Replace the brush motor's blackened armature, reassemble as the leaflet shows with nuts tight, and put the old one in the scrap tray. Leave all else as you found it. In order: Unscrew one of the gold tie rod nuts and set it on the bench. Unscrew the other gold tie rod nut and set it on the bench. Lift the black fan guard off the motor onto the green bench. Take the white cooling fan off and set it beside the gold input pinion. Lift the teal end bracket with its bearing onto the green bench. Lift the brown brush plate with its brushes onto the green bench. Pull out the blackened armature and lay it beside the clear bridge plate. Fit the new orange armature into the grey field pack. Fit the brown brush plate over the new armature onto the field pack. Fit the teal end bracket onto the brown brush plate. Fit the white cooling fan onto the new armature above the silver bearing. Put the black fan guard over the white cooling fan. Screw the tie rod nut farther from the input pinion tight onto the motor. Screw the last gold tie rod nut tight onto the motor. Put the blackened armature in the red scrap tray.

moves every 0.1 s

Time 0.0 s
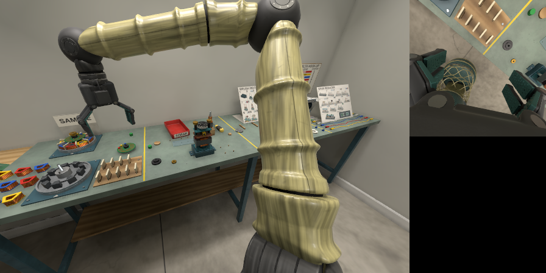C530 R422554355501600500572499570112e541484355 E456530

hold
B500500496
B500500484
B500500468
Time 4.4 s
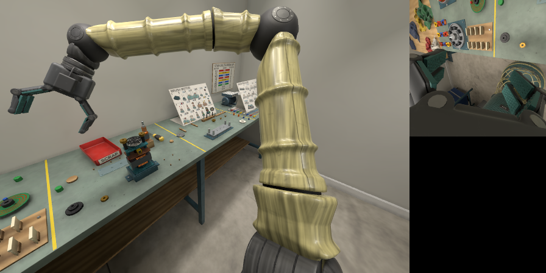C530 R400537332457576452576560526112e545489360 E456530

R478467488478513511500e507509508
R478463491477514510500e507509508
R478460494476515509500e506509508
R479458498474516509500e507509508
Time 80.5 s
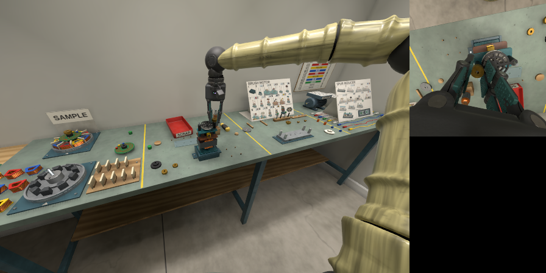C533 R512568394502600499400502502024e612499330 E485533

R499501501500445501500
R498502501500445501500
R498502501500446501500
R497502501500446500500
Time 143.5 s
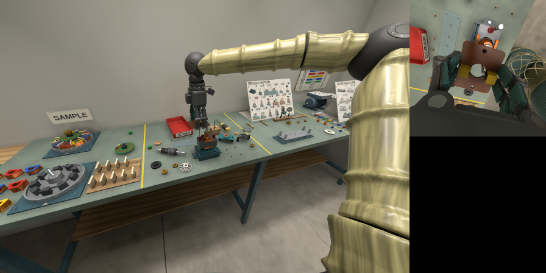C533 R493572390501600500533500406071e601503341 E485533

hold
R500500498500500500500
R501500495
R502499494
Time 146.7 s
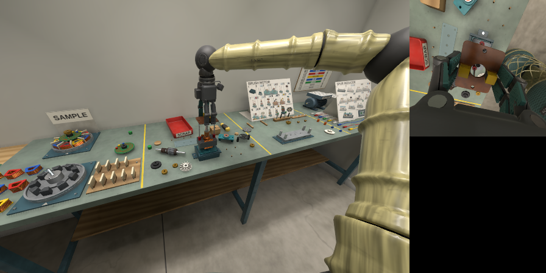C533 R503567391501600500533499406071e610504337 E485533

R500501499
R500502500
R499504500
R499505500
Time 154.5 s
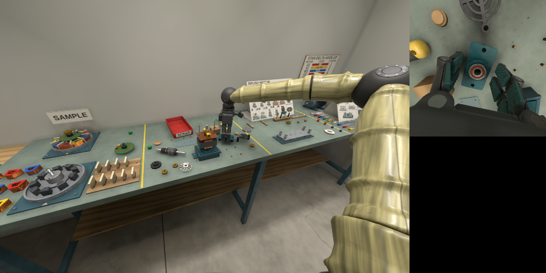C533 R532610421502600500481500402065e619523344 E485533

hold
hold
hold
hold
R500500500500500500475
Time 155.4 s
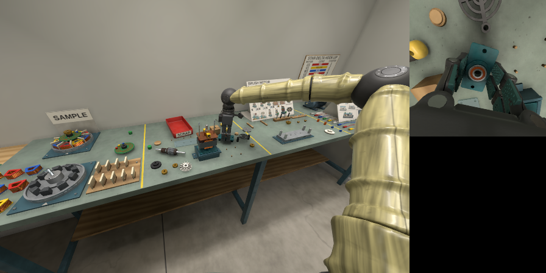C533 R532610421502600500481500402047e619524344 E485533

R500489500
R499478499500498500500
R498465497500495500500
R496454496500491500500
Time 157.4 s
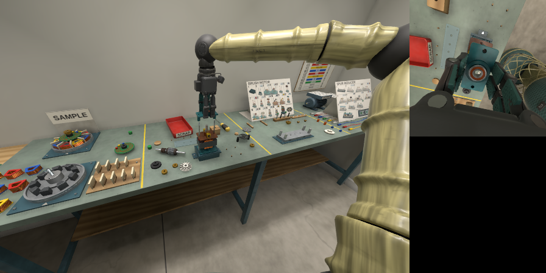C533 R503560391501600500533500406047e609502335 E485533

hold
R500501500
R499502500499499499500
R499502499
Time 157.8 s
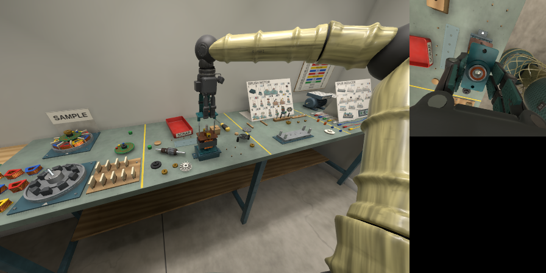C533 R503560391501600500533499406047e609502335 E485533

R500502499
R500503499
R500504500
R499505500
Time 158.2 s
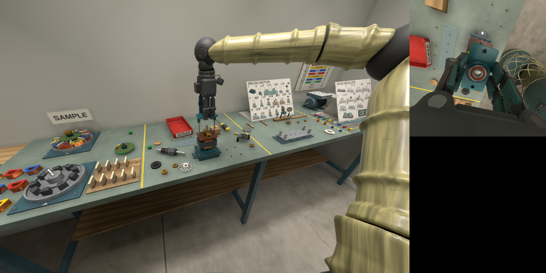C533 R503562391501600499534499406047e609503336 E485533

R500505500
R500505500
R499506500
R499505499
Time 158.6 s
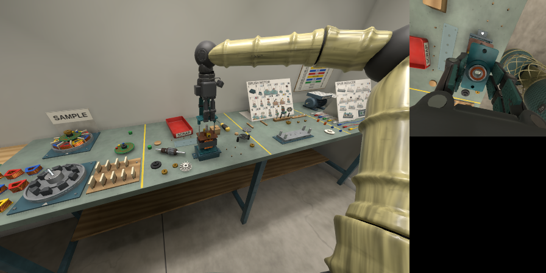C533 R503565391502600499533499406047e609504336 E485533

R499504499
R499504500
R499505500
R499505499
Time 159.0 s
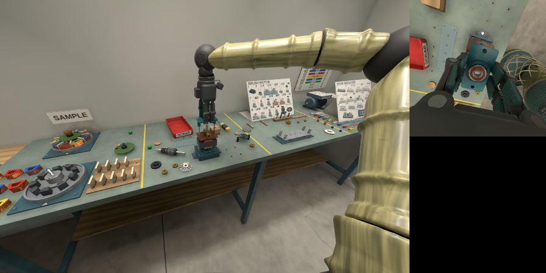C533 R503567391502600499533499406047e609504337 E485533

R499504499
R499504500
R499504500
R499504500
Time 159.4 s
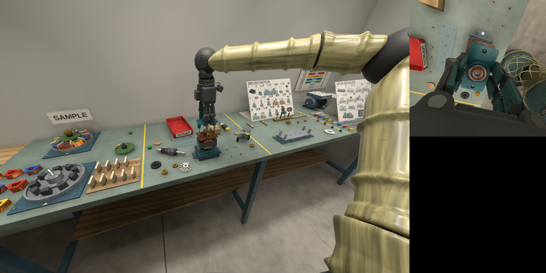C533 R503569391502600499533499406047e609505337 E485533

R499505500
R499505500
R499505500
R499505500
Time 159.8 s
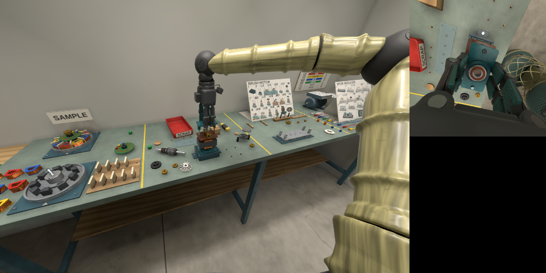C533 R503571391502600499533499406047e609506338 E485533

R499505500
R499505500
R499505500
R499505500
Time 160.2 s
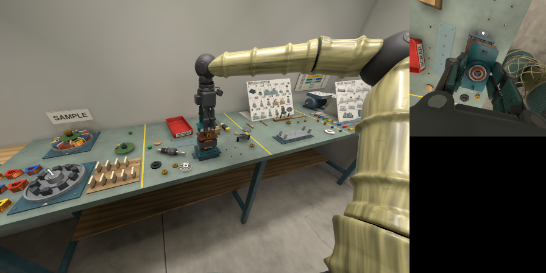C533 R503574391502600499533499406047e609506338 E485533

R499505500
R499505500
R499505500
R499505500
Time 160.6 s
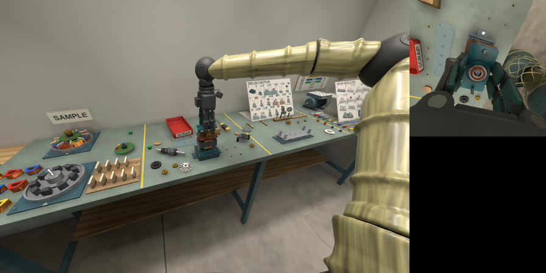C533 R503576391502600499533499406047e609507339 E485533

R499505500
R499504500
R499505500
R499505500
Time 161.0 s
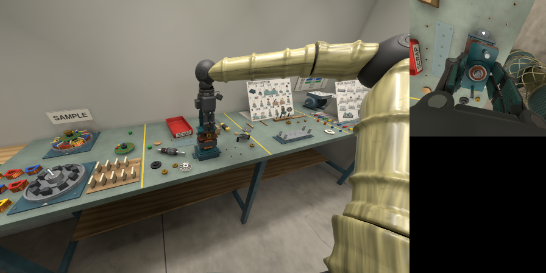C533 R503578391502600499533499406047e610508339 E485533

R499505500
R499505500
R499505500
R499502500
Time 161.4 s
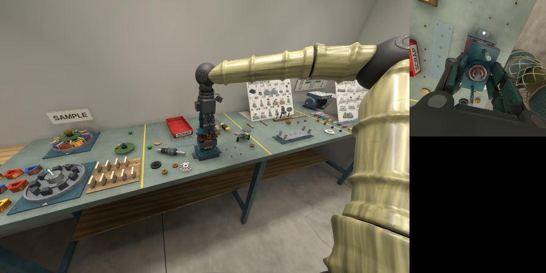C533 R503581391502600499533499406047e610508340 E485533

R499500500
hold
hold
R499500500500500500524
hold
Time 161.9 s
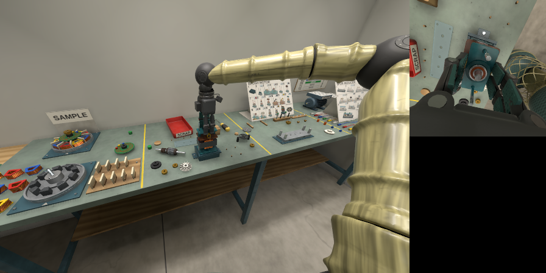C533 R503581391502600499533499406050e610508340 E485533

hold
hold
hold
hold
R500494499
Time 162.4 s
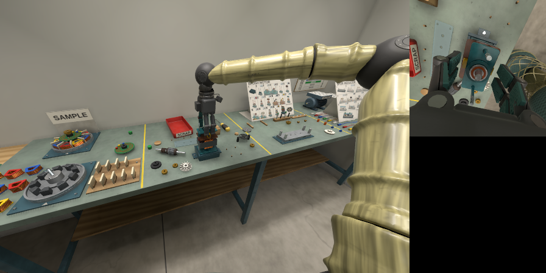C533 R503580391502600499533499406072e610508340 E485533

R500484499
R500471499
R499460499500501500500
R498452499500504500500
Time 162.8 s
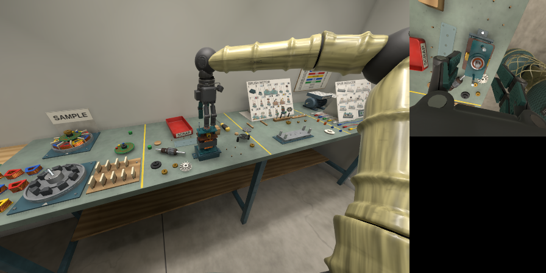C533 R503566391501600499532499405072e609505337 E485533

R497449497500506500500
R494451493500507500500
R490457489500507500500
R485471485500506500500
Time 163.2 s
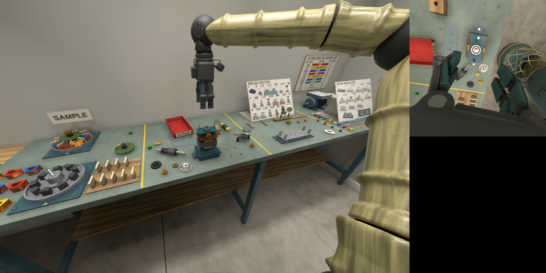C533 R500546388501600499522499402072e606497332 E485533

R481489481500505500500
R478509478500506499500
R477525477500507500500
R478536478500507500500
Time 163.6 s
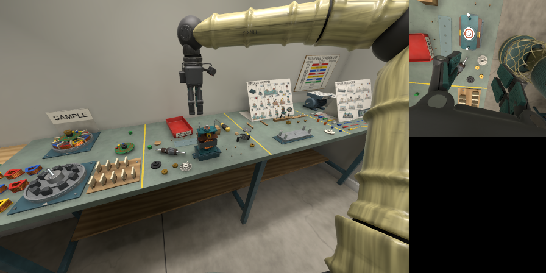C533 R491550379501600500514499401072e601492331 E485533

R481543481500508500500
R483546483500508501500
R485547485500507501500
R487548487500507500500
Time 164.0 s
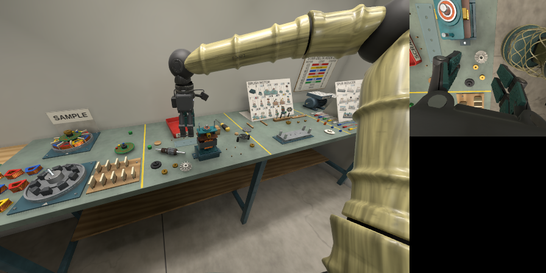C533 R483573371502600500501500400072e596493334 E485533

R488549489500508500500
R490549491500508501500e486503510
R492550492500508501500
R495550494500508500500
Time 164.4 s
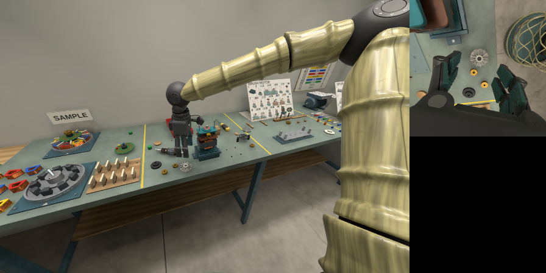C533 R479595367502600500488500401072e588495339 E485533

R496551496500507500500
R497539498500506501500
R500518499
hold
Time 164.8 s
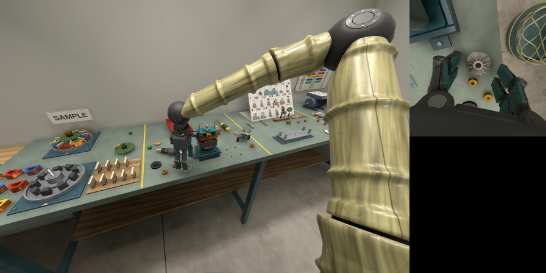C533 R479608366501600499481500402072e584498343 E485533

hold
hold
R499500500
R499501500
R500507500
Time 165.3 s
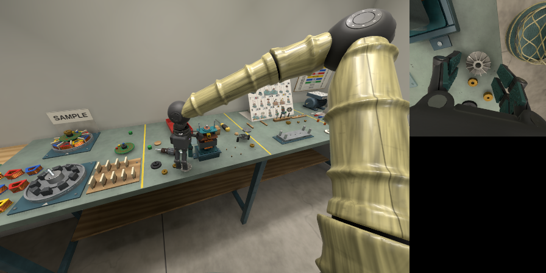C533 R478609366501600500481500402072e584498344 E485533

R500514500
R500517499
R500515499
R500508500
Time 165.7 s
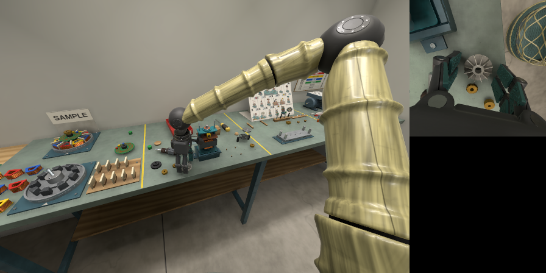C533 R479615366501600499481500402072e582500346 E485533

hold
R500500499
hold
R499500500500500500476
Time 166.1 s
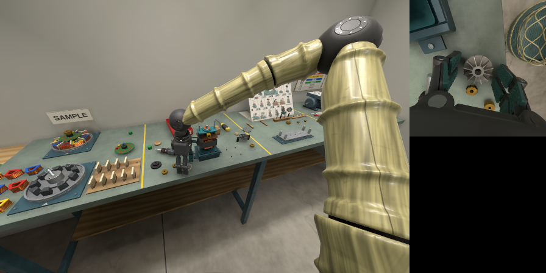C533 R479616366501600500481500402072e582500346 E485533

hold
hold
hold
R500498500
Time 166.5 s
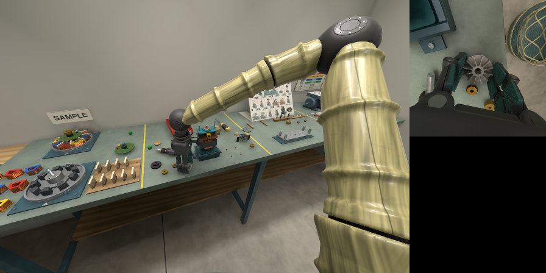C533 R478616366501600500481500402053e582500346 E485533

R500490500500499500493
R500480499500498500504
R501467500500496500500
R502456501500493500500
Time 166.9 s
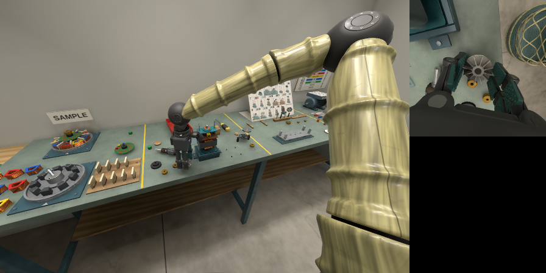C533 R479607366501600500485500401053e585498343 E485533

R503450502500491500500
R504448504500490499500
R506448507500490499500
R508448509500491500500
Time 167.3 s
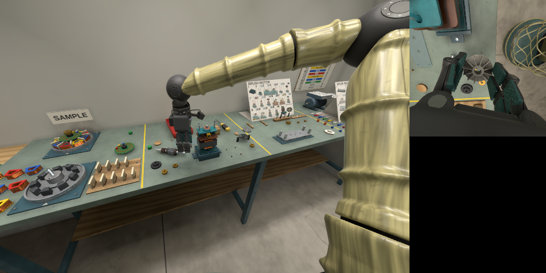C533 R481584368501600500500500400053e592495338 E485533

R512450512500491500500
R516452516500490499500
R520458522500490499500
R525465527500491499500
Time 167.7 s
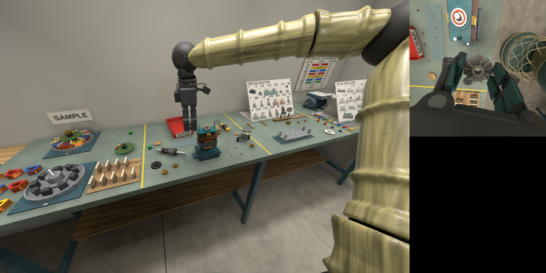C533 R486565374501600500513500401053e600495334 E485533

R529480531500491500500
R530496532500491500500
R526514527500492499500
R519526520501493499500
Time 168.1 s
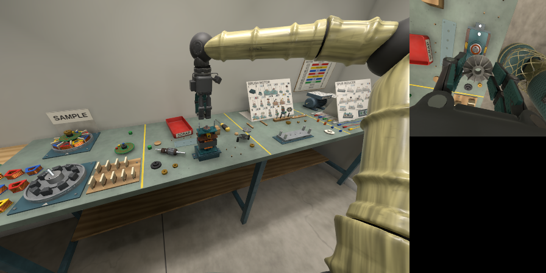C533 R500560388501600499528499404053e607501335 E485533

R510527511501495499500
R503521504500497500500
R500511501500498500500
R500503500
